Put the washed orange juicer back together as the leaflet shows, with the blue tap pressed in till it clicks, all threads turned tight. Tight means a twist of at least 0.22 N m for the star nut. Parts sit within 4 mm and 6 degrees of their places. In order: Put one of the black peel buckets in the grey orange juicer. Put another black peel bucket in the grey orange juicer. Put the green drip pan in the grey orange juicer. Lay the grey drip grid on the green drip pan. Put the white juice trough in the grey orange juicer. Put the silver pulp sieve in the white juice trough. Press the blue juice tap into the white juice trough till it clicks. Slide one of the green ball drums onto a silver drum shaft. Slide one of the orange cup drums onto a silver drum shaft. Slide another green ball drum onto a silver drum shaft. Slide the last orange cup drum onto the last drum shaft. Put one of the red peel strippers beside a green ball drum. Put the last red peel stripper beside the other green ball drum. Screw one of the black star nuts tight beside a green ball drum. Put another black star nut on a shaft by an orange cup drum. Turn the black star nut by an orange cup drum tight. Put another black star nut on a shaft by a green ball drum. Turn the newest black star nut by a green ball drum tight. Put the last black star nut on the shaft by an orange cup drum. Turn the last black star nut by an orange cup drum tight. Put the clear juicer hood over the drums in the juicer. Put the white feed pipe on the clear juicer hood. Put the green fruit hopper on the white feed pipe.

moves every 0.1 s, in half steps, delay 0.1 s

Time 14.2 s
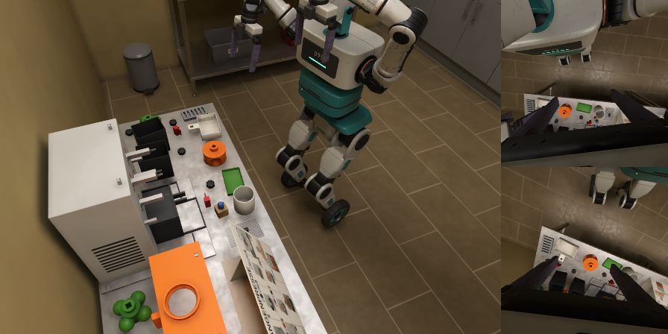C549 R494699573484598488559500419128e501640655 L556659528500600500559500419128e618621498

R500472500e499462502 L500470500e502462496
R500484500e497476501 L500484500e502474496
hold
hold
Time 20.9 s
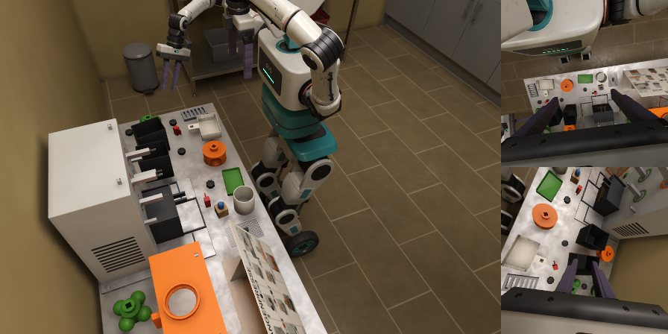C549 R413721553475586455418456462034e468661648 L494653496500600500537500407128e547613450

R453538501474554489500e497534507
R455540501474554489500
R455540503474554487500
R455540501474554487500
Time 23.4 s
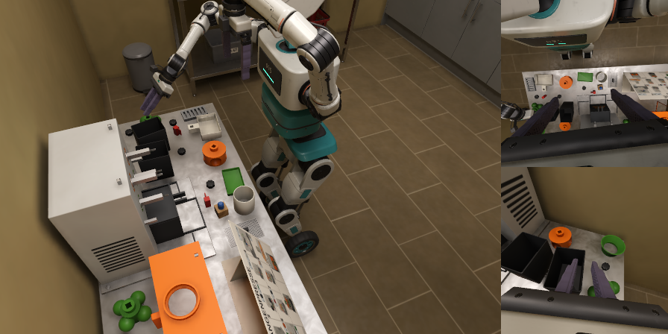C549 R382751555439571464449500586034e458678641 L489655495499600500550500413128e544614450

L452516497499462506500e467512502
L446522496499458506500e463514501
L440526496501452506500e459516502
L435530498501448506500e455520501
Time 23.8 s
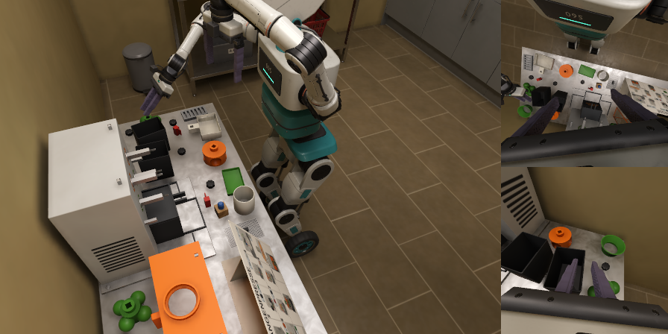C549 R382751555439571464449500586034e458678641 L477660495495600498575502434128e535617450

L431534497503444507500e451524503
L425538496502440509500e451526503
L423542495502436509500e449530502
L423548497504432509500e446534504
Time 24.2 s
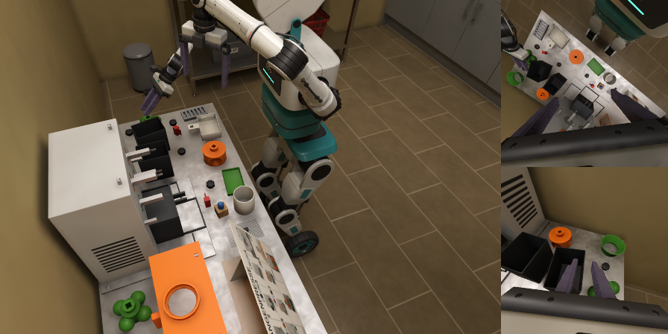C549 R382751555439571464449500586034e458678641 L462668494491600497596507473128e524623451

L423552499506430511500e448540504
L423556499506430511500e448544504
R500500500 L422560501508428512500e448546506
L426564502508428510500e451548509
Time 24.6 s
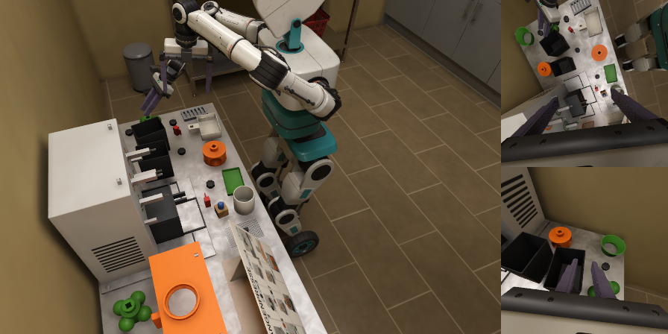C549 R382751555439571464449500586034e458678641 L444681494486599495595515527128e512632453

L430566503510428510500e453550509
L432566503510430512500e458552508
L436568504510430512500e462554509
L442570505512432511500e463554511
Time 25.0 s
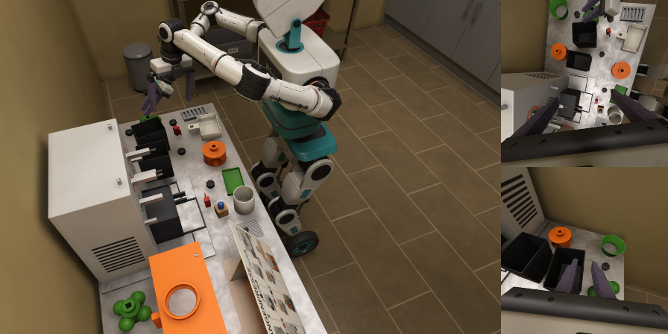C549 R382751555439571464449500586034e458678641 L431693494482598494571517568128e504641455

L448570506513436509500e467554510
L454568505511438508500e471554511
L460566506510442510500e473552511
L464562507510446510500e480548510
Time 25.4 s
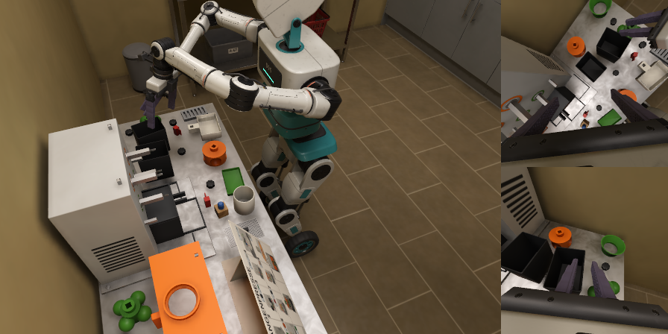C549 R382751555439571464449500586034e458678641 L419711496479597493524512596128e495656459

L468558506511450508500e481544513
L474554507511454506500e484540511
L478548508509460506500e488536510
L482542507507466505500e490532510
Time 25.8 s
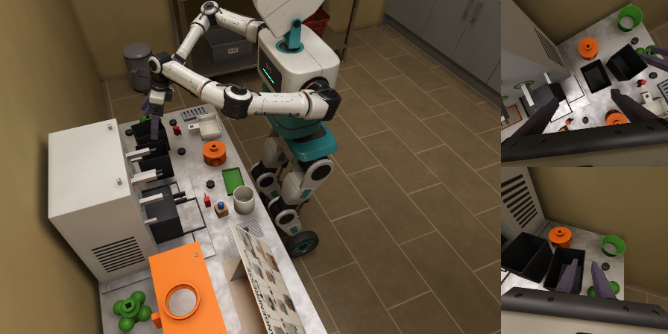C549 R382751555439571464449500586034e458678641 L413723497477597492488505599128e492665461

L487536506505470505500e492528509
L489530504506476503500e497522504
L491522502504484503500e497516504
L496514501502490502500
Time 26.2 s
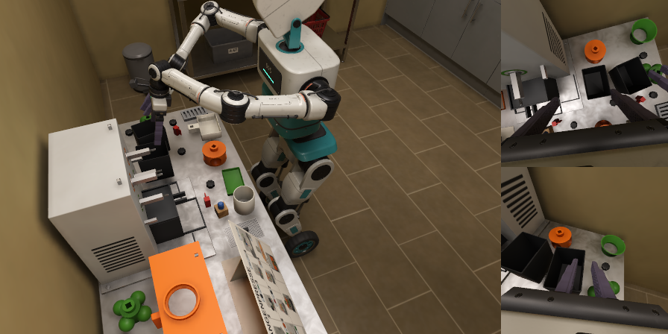C549 R382751555439571464449500586034e458678641 L411729498476597492470501595128e490670463

L498506502
L500502500500498500500
hold
hold
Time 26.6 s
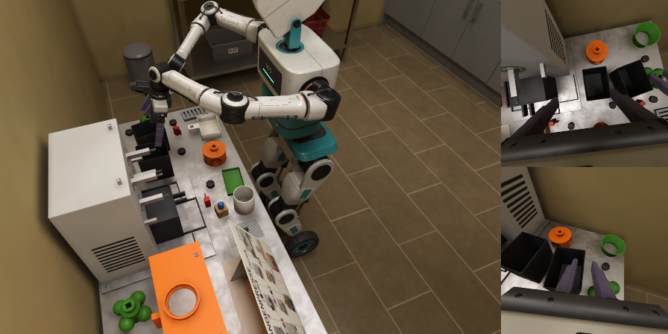C549 R382751555439571464449500586034e458678641 L410730498475597491468500595128e490670463

L492522498500502500460
L485546495500502500460
L479564492500500500460
L476564489
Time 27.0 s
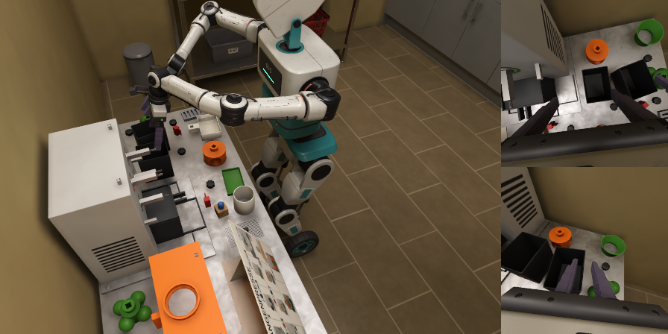C549 R382751555439571464449500586034e458678641 L408739497476597492468500595116e489675465

L479556492502500500460
L485546495502500500460
L489532496500500500460
L494518499500500502479
